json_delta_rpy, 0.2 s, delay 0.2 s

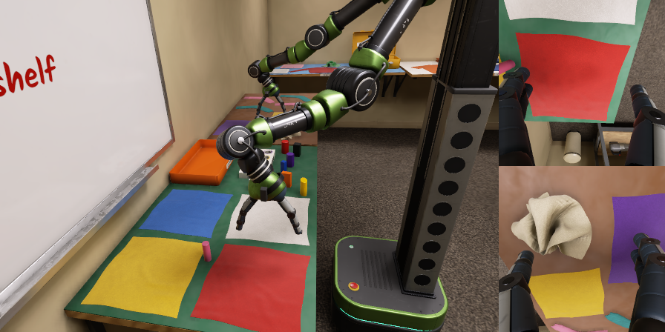R 614 -356 126, 0 0 -100, 100 0 0, 126, tips 0 -75 146, 12 74 147, -12 74 147. L 443 593 127, 0 0 -100, -100 0 0, 126, tips 0 75 145, 12 -74 147, -12 -74 147. Base. Camera 312 1191 614, 25 -86 -46, -97 -25 -6

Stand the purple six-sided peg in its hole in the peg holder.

{"right": {"position": {"x": 0.5, "y": 0.2, "z": -0.2}}, "left": {"position": {"x": 0.1, "y": 0.3, "z": -0.2}, "rotation": {"roll": -0.1, "pitch": 0.1, "yaw": 0.0}}, "base": {"forward": 20.3, "left": 4.4, "turn_left": 1.1}}
